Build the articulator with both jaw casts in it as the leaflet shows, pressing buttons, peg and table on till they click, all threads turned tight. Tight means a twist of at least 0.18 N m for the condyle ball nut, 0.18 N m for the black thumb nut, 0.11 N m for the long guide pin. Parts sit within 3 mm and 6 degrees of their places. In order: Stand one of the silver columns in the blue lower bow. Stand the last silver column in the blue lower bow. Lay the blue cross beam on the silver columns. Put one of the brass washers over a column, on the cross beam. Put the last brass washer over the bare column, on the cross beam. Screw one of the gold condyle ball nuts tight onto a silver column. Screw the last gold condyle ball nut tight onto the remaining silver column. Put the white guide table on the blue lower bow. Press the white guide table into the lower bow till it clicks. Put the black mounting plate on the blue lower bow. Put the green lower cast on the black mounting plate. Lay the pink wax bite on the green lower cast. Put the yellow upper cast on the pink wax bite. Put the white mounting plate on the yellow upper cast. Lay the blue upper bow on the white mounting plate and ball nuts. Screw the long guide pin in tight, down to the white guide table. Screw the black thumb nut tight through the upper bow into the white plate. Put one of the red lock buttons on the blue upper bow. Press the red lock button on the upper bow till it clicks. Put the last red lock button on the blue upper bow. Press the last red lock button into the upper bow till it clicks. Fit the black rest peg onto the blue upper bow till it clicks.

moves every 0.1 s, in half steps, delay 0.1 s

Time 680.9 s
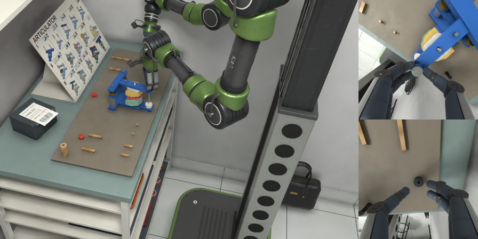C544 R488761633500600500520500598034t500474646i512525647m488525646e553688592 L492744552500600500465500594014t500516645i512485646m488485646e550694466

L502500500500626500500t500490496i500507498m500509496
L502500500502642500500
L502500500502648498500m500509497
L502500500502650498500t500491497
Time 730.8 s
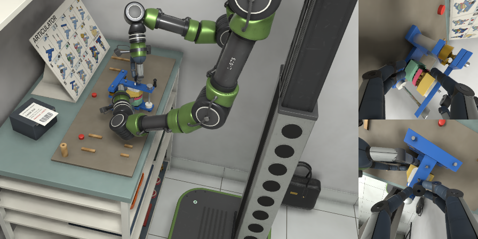C544 R481740557500600500473500596019t500481646i512516646m488518647e562693570 L471761547505558582469423556049t500534645i512467646m488467646e541693466

R491502498
R485506497
R483514497
R489518498
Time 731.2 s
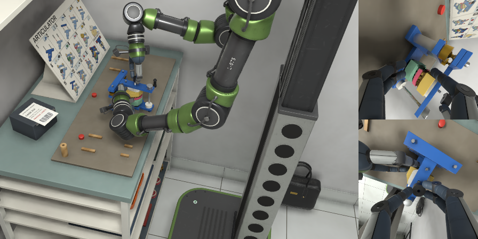C544 R479740556500600500473500596019t500481646i512516646m488518646e561693570 L471761547505558582469423556049t500534645i512467646m488467646e541693466

R494520499 Lt500499500
R500518498 Lt500499501
R502512500
Lt500500501
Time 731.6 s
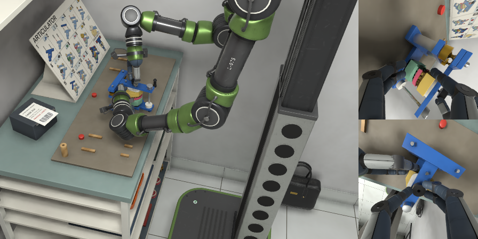C544 R478744556500600500473500596019t500481646i512516646m488518646e560692570 L471761547505558582469423556049t500534645i512467646m488467646e541693466

R502502500
hold
hold
R500500500500542500500t500507498i500496498m500494498
R500500500500586500500i500495498
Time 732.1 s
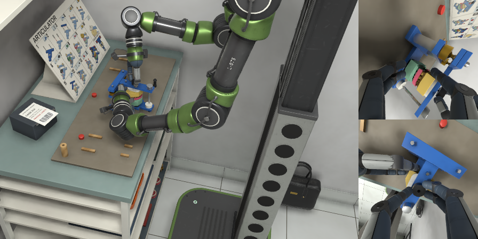C544 R478744556500600500473500596019t500481646i512516646m488518646e560692570 L471761546505557582468423556050t500534646i512467646m488467646e541693466

R500500500500620500500
R502500500500634500500t500508497m500493498 Lt500499499
R502500500500638500500t500509497i500495499m500492498
R500500500498640502500t500510496i500494498m500491497
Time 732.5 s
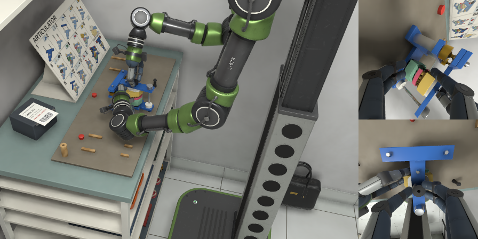C544 R478744556501600501534498594019t500481645i512516646m488518646e568694570 L471761547505557582469423556049t500534646i512467646m488467646e541693466

R500500500498640502500t500510497
R500500500498634502500t500507498i500495499m500493498
R500500498499600504500t500502500i500498500m500498500
R500498498501556504500t500499500i500501500m500501500
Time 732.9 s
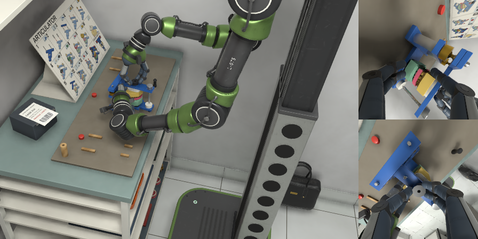C544 R478744557502600500589498546018t500481645i512516646m488518646e578694569 L471761547505558582469423556049t500534645i512467646m488467646e541693466

R500500498500488502500t500498500i500502500m500502500
R502500500500428500500t500497500i500503500m500502500
R502500498500384500500
R502498498498364502500
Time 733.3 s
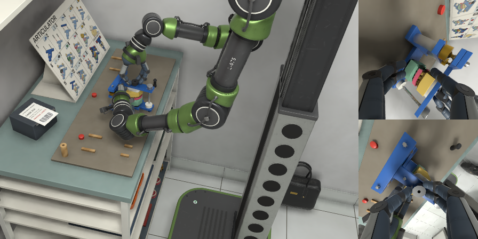C544 R478745557502600500586498551024t500479646i512518646m488521647e579694569 L471761547505557582468423556049t500534645i512467646m488467646e540693466

R501496496498354502500 Lt500500501
R502498498496352503500i500501500
R502498498496350503500t500499500i500502500
R502498498496356501500t500504500i500497500m500496500
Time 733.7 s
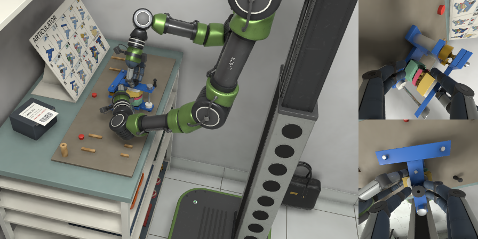C544 R478745556501600501525498597025t500478646i512520646m488521647e570694569 L471761547505558582469423556049t500534646i512467646m488467646e541693466

R502496498498388500500t500503499i500498500m500498499
Rt500507498i500495499m500495499 Lt500500499
R502496500500506498500t500509497i500494498m500493498
R502498500500570500500t500506498i500496499m500495499
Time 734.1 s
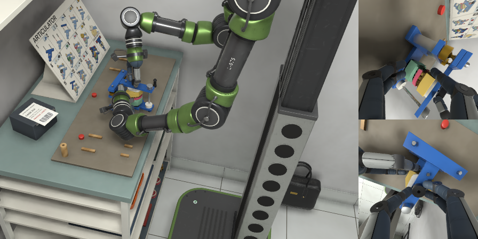C544 R478745556500600500469500595020t500481645i512517646m488519646e559692570 L471761547505557582468423556049t500534646i512467646m488467646e541693466

R502498500500616500500t500506498i500496499m500493498
R500498500500638500500
R500498500498646500500t500507498m500492498
R500498500498648502500t500508498i500496499
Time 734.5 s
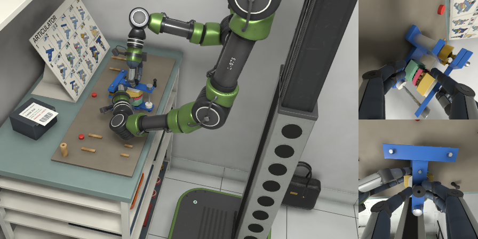C544 R478745556501600501526499596019t500482645i512515646m488519647e567694570 L471761547505558582469423556049t500534645i512467646m488467646e541693466

R500498500498648502500t500509497i500495499m500491497
R500498500499644504500t500507498i500496499m500493498
R498496498499612504500t500503499i500499499m500497499 Lt500500501
Rt500499500i500501500m500501500
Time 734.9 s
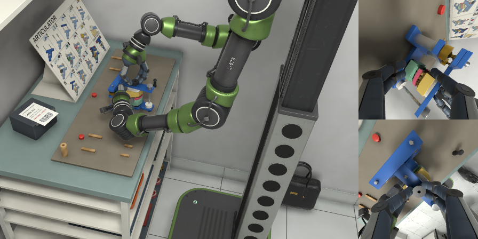C544 R478745557502600500588498548018t500482645i512515646m488519647e577694569 L471761547505557582469423556049t500534645i512467646m488467646e541693466

R500498498500496502500t500498500i500502500m500502500
R502498500500434502500t500497500i500502500m500502500
R502500500500388500500
R502498498500364502500
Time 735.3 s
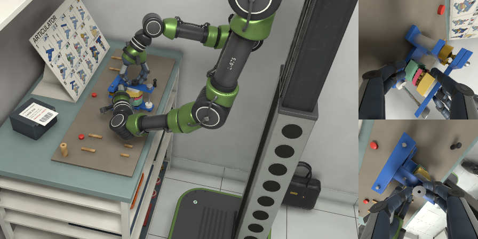C544 R478745556501600500587499550023t500479645i512518646m488522647e579694569 L471761547505557582468423556050t500534646i512467646m488467646e541693466

R502498498498354502500
R504498497498352502500
R502496498498352500500 Lt500500499
R502496498498354500500t500499501i500499501m500497500
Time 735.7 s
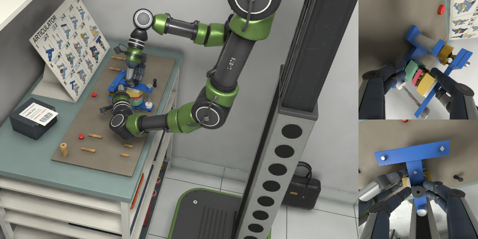C544 R478745556501600501527499596025t500478645i512518646m488522647e570694569 L471761547505558582469423556050t500534646i512467646m488467646e541693466

R502496498498384500500t500501500i500500501m500498499
R504496497498428498500t500505499i500498500m500495499
R504498497498498498500t500510497i500494498m500493498
R502498500500564498500t500511496i500492497m500492497
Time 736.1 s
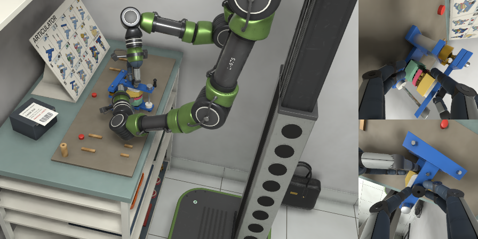C544 R478744556500600501469499595021t500480645i512518646m488519646e559692570 L471761547505558582469423556050t500534645i512467646m488467646e541693466

R500498500500614500500t500509497m500492498
R500498500500638500500t500506498i500496499m500493498
R500498500498646502500
R500498500498648502500t500507498i500495499m500492498
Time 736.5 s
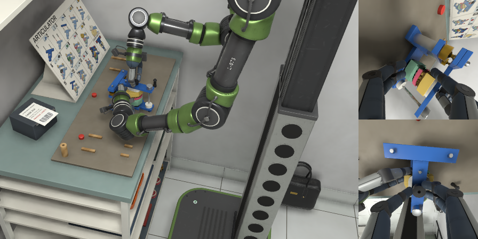C544 R478745556501600501525499597018t500482644i512515646m488519646e566693570 L471761547505557582469423556050t500534645i512467646m488467646e541693466

R500498500498648502500t500508497i500494498m500491497
R500498500498646502500t500507498i500495499m500493498
R498498498499614504500t500503499i500498499m500497499
R500498498499572504500t500499500i500501500m500501500
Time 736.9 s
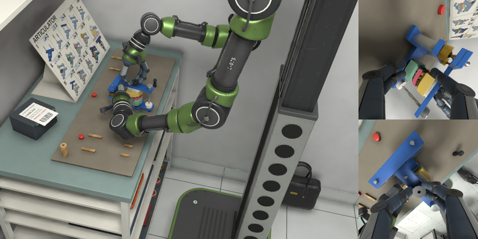C544 R478745557502600500587498549018t500482644i512515646m488518646e577694569 L471761547505557582469423556050t500534645i512467646m488467646e541693466

R500498498501502504500t500498500i500502500m500502500
R502498500500440502500t500498500i500502500m500502500
R502498500500392502500m500501500 Lt500499501
R502498498500366502500
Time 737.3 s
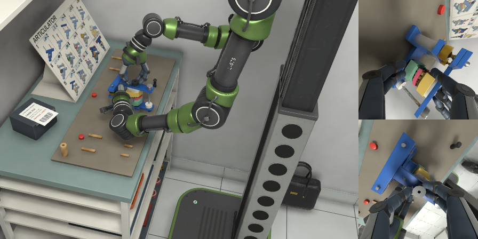C544 R478745556501600500587499549022t500480645i512517646m488521646e579694569 L471761547505557582468423556050t500534645i512467646m488467646e541693466

R502498498498356502500m500499500
R502498498498352502500
R502496498498350500500
R502496498498352500500t500498501i500500501m500499500
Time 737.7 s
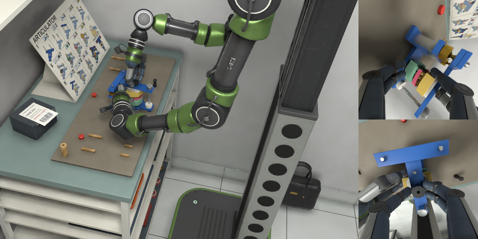C544 R478745556500600501529499596023t500479645i512518646m488521646e571694569 L471761547505557582469423556049t500534646i512467646m488467646e541693466

R502496498498380500500t500500501
R504496497498422498500t500504499i500498499m500497499 Lt500500499
R504498499498492498500t500509497i500494498m500494498
R502498500500560498500t500511496i500492497m500492498
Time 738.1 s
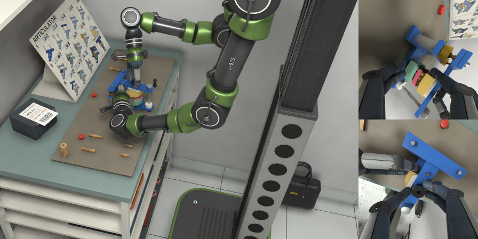C544 R478745556500600500469499595022t500479645i512517646m488519646e559692570 L471761547505558582469423556049t500534646i512467646m488467646e541693466

R502498500500610500500m500492498
R500498500500636500500t500507498i500496499m500493498
R500498500500644500500t500508498i500495499m500492498
R500498500498648502500
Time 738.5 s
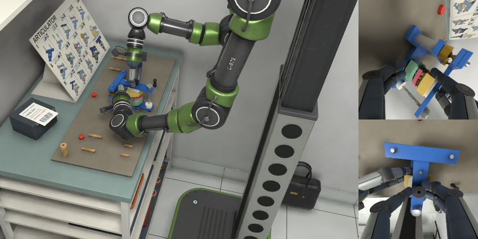C544 R478745556501600501523499597019t500481644i512515645m488518646e566693570 L471761547505557582469423556049t500534645i512467646m488467646e541693466

R500498500498650502500i500494498
R500498500499648504500
R500498498499620504500t500504499i500498499m500497499
R500498498499578504500t500499500i500501500m500501500
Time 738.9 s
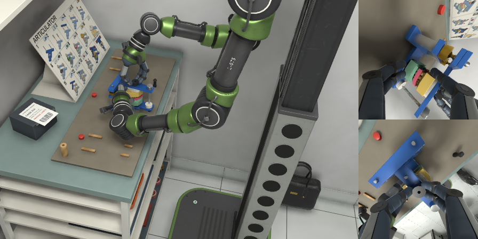C544 R478745557502600500586498551018t500481645i512515646m488518646e577694569 L471761547505557582469423556049t500534645i512467646m488467646e541693466

R500498498499510504500t500498500i500502500m500502500 Lt500501500
R502498498500446502500t500498500i500502500m500502500
R502500498500396502500 Lt500501501
R502498498500368502500
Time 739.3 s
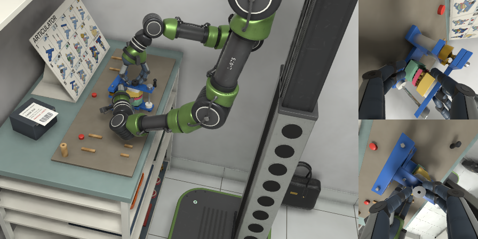C544 R478745556501600500588499547023t500479645i512517646m488521646e579694569 L471761547505557582468423556050t500534645i512467646m488467646e541693466

R500498498498356502500
R502496498498352502500 Lt500499500
R502496498498352500500t500501500
R502496498498352500500t500499500i500501501
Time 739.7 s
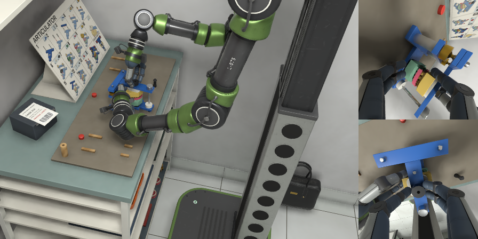C544 R478745556501600501530499595024t500478645i512518646m488521646e571694569 L471761547505558582469423556050t500535646i512467646m488467646e541693466

R502496498498376500500t500500501m500499500
R502496498498416498500t500503499i500498500m500497499
R504498499498456498500t500508497i500494498m500494498
Rt500510496i500493497m500493498
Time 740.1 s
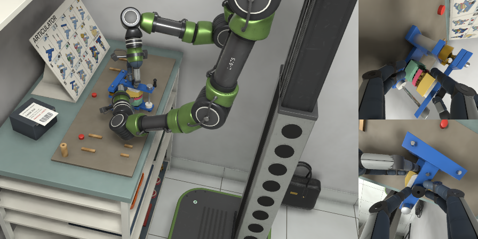C544 R478745556500600501468499595023t500479645i512518646m488520646e560692570 L471761547505558582469423556050t500534646i512467646m488467646e541693466

Ri500494498m500494498
Rt500508498m500493499
Rm500493498
hold
R502498500t500508498i500495499m500493498
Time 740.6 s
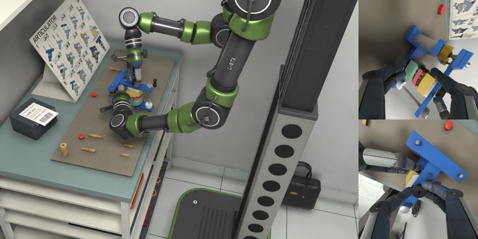C544 R478745556500600500464500593019t500481644i512515646m488518646e558692570 L471761547505557582469423556050t500534646i512467646m488467646e541693466

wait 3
R502498502
hold
hold
R502498502500506500500
R502498502500544500500
R502498502500588500500
R502498502500624500500
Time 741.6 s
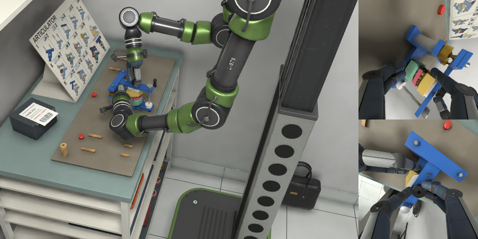C544 R478745556501600500469500595018t500481645i512515646m488518646e559692570 L471761546505557582469423556050t500534646i512467646m488467646e541693466

R502498502500640500500
R502498502500648502500
R502498500500648502500
R502498500498650502500
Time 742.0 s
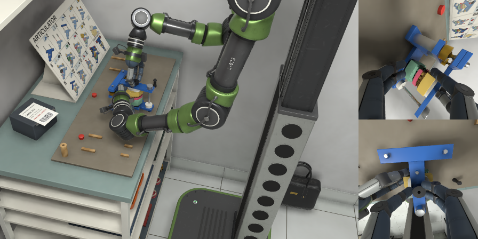C544 R478745557502600501538498593018t500481645i512515646m488518646e570694569 L471761547505557582469423556050t500534646i512467646m488467646e541693466

R502498500499642504500t500507498i500497499m500494498 Lt500500499
R500496498499608504500t500502499i500499499m500498499
R500496498499560504500t500499500i500501500m500501500
R502498498499490504500t500498500i500502500m500502500
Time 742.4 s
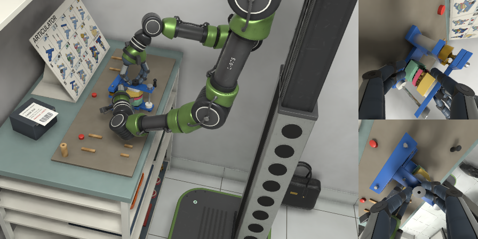C544 R478745557502600500591498541019t500481645i512515646m488519646e579694569 L471761547505557582469423556050t500534645i512467646m488467646e541693466

R502498498500428502500t500498500
R504498497500386502500
R501498496500364502500
R501496496498356502500
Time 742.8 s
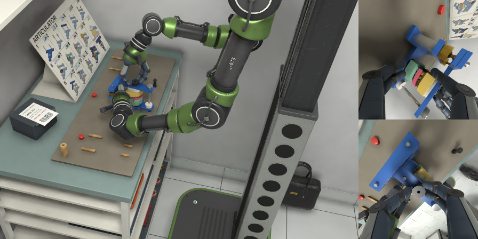C544 R478745557501600501581499559023t500478645i512517646m488520646e578694569 L471761547505558582468423556050t500534645i512467646m488467646e541693466

R501496496498352502500
R502496498498350502500 Lt500499500
R502496498498354500500t500499501i500499501m500498501 Lt500499501
R502496498498388500500m500496501
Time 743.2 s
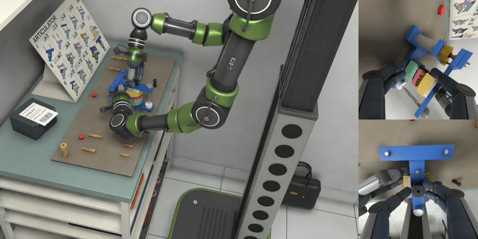C544 R478745556500600501515499599024t500478645i512517646m488521646e567694570 L471761547505558582469423556050t500534645i512467646m488467646e541693466

hold
R502498500500506498500t500505499i500497499m500498499
R502498500500570498500t500510497i500493498m500495498
R502500500500616500500t500512496i500491497m500493497
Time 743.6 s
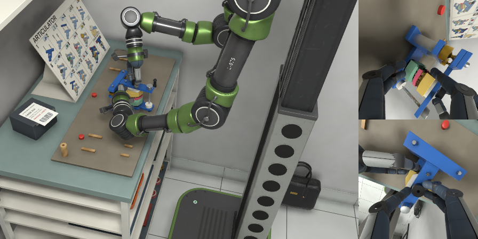C544 R478744556499600500470500595023t500478646i512517647m488518647e560693570 L471761547505557582468423556049t500534646i512467646m488467646e541693466

R502498500500638500500
R502498500500646502500t500510497m500491497
R500498500498650502500
R500498500498650502500
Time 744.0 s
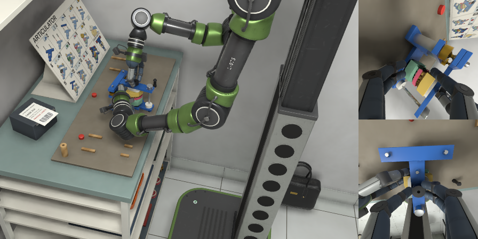C544 R478745556501600502535498594018t500481645i512515646m488518646e570694569 L471761547505557582469423556049t500534646i512467646m488467646e541693466

R500496500499646504500t500507498i500494498m500493498 Lt500500499
R500496498499612504500t500503499i500498499m500497499
Rt500499500i500501500m500501500
R500498498499496504500t500498500i500502500m500502500
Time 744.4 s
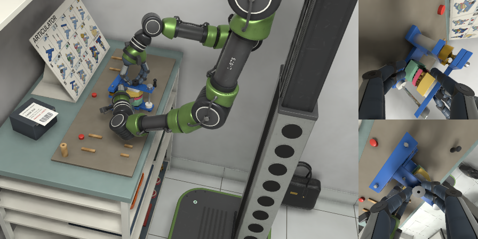C544 R478745557502600501591498542018t500481645i512515646m488518646e579694569 L471761547505557582468423556049t500534645i512467646m488467646e541693466

R502498498500434502500t500497500i500502500m500502500
R502498498500390502500
R502498498500366502500i500501500
R502498498498356502500
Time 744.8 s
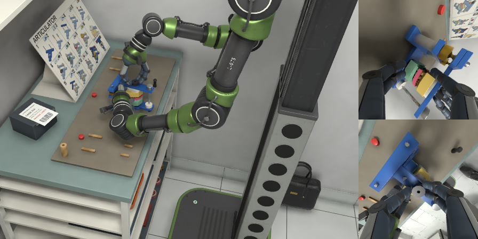C544 R478745557501600501582498558024t500478645i512517646m488520647e578694569 L471761547505558582468423556049t500534645i512467646m488467646e541693466

R502496498498352502500
R502496498498350500500i500503500
R502496498498354500500t500499500i500499500m500497500 Lt500500501
R502496498498384498500t500501500m500498500
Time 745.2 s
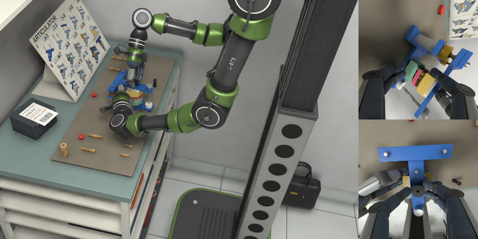C544 R478745556500600502517498599025t500477645i512518646m488521647e568694570 L471761547505558582468423556049t500534645i512467646m488467646e541693466

R502496498498428498500t500505499i500495499m500496499
R502498500498498498500t500500501i500499500m500498500
R502498500500564500500t500504501m500498500
R502500500500614500500t500502500i500498500
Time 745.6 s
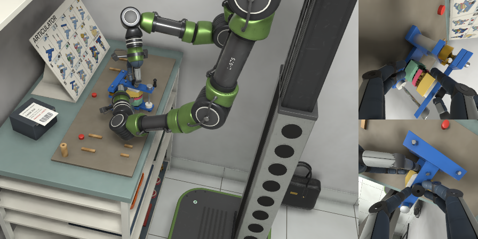C544 R478744556500600500470500595021t500479645i512516646m488518646e560692570 L471761547505557582468423556050t500534646i512467646m488467646e541693466

R502498500500638500500t500506497i500495498m500495498
R500498500498646500500t500506497i500494498m500494498 Lt500500499
R500498500498648502500t500507497m500494498
R498496500498648502500t500508497i500495498m500494498
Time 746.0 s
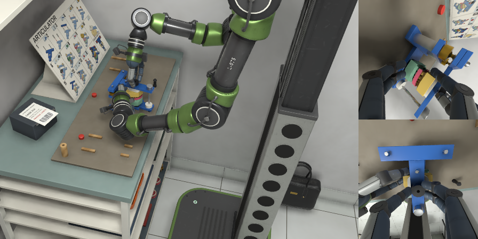C544 R478745556501600501535498594019t500480645i512515646m488517646e570694569 L471761547505557582469423556050t500534646i512467646m488467646e541693466

R498496500501644504500t500507498
R498496498499614504500t500503499i500498499m500498499
R498496498499570504500t500499500i500501500m500501500 Lt500499500
R500496498499502504500t500498500i500502500m500502500
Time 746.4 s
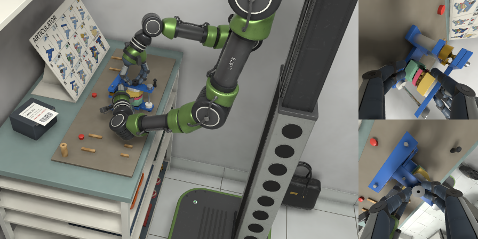C544 R478745557502600501590498543019t500480644i512515646m488517646e579694569 L471761547505558582469423556050t500535645i512467646m488467646e541693466

R502498498500440502500t500497500
R504498497500392500500t500498500
R502498498500366500500t500501500
R502498498498356500500
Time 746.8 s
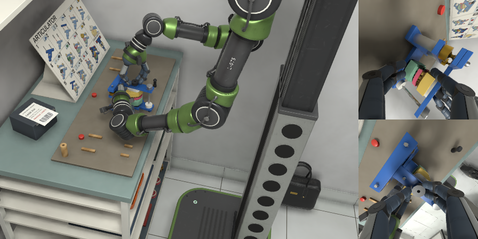C544 R478745557501600501583499556023t500477645i512517646m488519646e578694569 L471761547505557582468423556050t500534645i512467646m488467646e541693466

R502496498496352501500i500502500m500502500
R502496498496352501500i500502500
R502496498496352501500t500498501i500500501m500499501
R504496497498380500500t500501500i500499500m500498500
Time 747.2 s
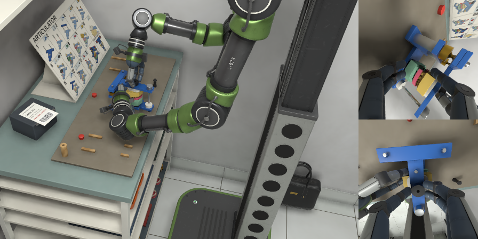C544 R478745556500600501519499598023t500478645i512518646m488520646e568694570 L471761547505558582468423556049t500534645i512467646m488467646e541693466

R504498497498422500500t500505499i500496499m500495499
R504498499500492500500t500511497i500492498m500492498
R502498500500560500500t500510497i500492498m500493498
R500498500500610500500t500509497i500492498m500493498
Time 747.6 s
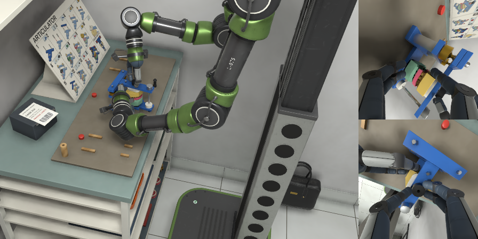C544 R478745556499600500469499595020t500480645i512517646m488517646e560693570 L471761547505557582469423556049t500534645i512467646m488467646e541693466

R500498500498634500500t500509497m500493498
R500498500498644500500
R500498500498648500500
R500498500498648502500
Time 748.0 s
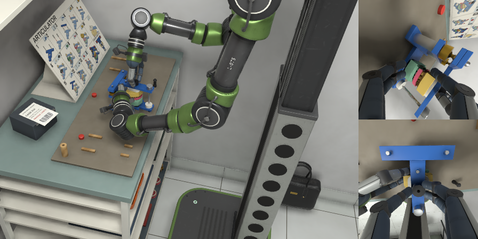C544 R478745556501600501532499595019t500481645i512516646m488516646e570694569 L471761547505557582469423556049t500534645i512467646m488467646e541693466

R500498500498646502500t500508497m500494498
R498496500499618504500t500504499i500497499m500497499
R498496498499576504500t500499500i500501500m500501500
R500498498499510504500t500498500i500502500m500502500 Lt500500501
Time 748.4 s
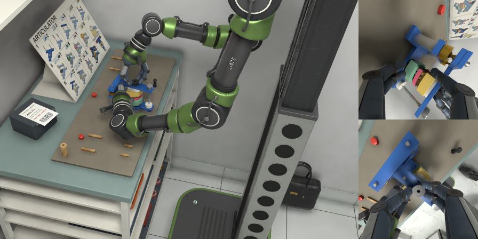C544 R478745557502600501590498544019t500480645i512516646m488517646e579694569 L471761546505557582469423556049t500534645i512467646m488467646e541693466

R502498498500444502500t500498500i500502500m500502500
R502498498500396500500
R502498498500368500500
R502498498498356500500t500501500
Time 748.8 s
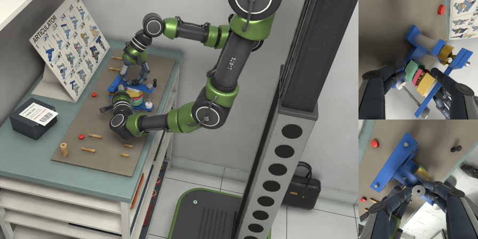C544 R478745557501600501584499555023t500478645i512519646m488519646e578694569 L471761547505557582469423556050t500534646i512467646m488467646e541693466

R502498498498352502500
R502496498496352503500 Lt500500499
R502496498498352500500t500499500
R504496497498378498500t500501500i500499500m500499500
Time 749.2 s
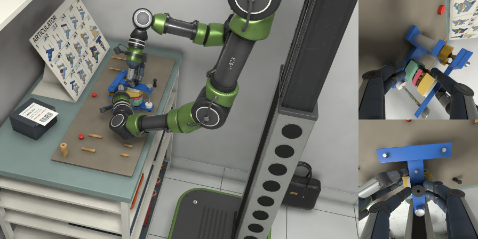C544 R478745557500600502520498598023t500479645i512519646m488519646e568694570 L471761547505558582469423556050t500534646i512467646m488467646e541693466

R504496497498416498500t500504499i500496499m500496499
R504498499498456498500t500509498i500493498m500493498
Rt500509497i500493498m500493498
R502498500t500509497i500492498m500493498
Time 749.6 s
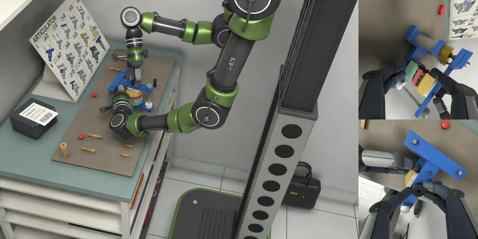C544 R478745556500600500466500594020t500480645i512518646m488518646e559692570 L471761547505558582469423556050t500534645i512467646m488467646e541693466

Rm500493498
hold
hold
R502498500500544500500
